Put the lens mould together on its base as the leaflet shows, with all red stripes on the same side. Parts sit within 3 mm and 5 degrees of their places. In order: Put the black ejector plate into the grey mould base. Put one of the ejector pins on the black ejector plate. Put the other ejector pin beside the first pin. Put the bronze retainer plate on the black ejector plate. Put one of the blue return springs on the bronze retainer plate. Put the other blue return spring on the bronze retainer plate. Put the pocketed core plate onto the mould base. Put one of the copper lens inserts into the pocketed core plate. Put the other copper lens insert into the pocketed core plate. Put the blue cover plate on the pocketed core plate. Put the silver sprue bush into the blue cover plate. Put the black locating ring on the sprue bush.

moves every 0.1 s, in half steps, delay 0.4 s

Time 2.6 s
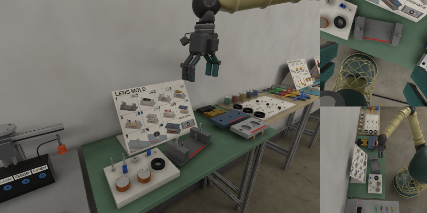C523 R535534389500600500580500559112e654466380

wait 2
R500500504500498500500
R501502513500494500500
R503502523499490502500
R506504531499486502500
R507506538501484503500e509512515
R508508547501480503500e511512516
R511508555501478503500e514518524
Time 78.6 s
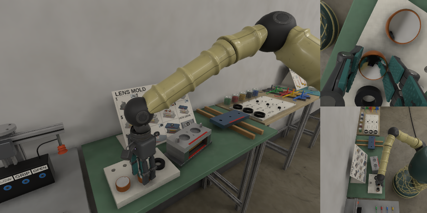C523 R483606352500600500431500572046e588496385

R568452568e586480534
R569460570e586488534
R571466571e587492532
R575470573e588494528
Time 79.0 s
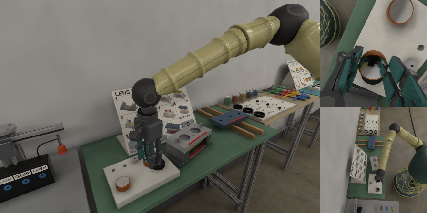C523 R492592361500600500431500572046e604490390

R575472573e586498527
R573478572e584502527
R573484572e583506524
R574490575e583510524
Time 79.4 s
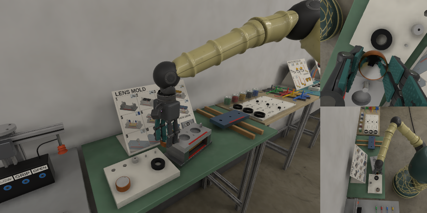C523 R508584376500600500431500572046e623488397

R573504572e577516523
R566518564e566520523
R547532547
R529540528
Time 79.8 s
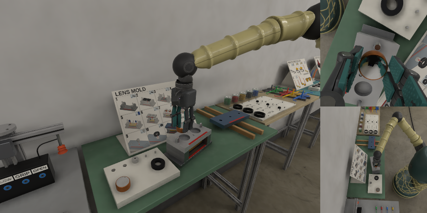C523 R524580392500600500431500572046e642489403

R516536514
R505524504
R500512500
hold
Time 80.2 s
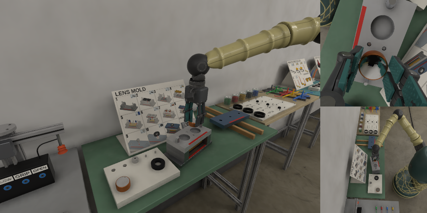C523 R536585405500600500431500572046e653494408

hold
hold
R500498500
R500502500
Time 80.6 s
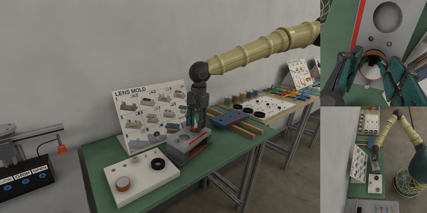C523 R538590406500600500431500572046e652495408

R500506500
R501506498
R501506498
R498506499
R498506499
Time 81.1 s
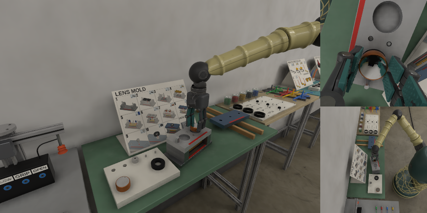C523 R538591406500600500431500572046e652495409

R500508500
R500506500
R501506498
R499506497
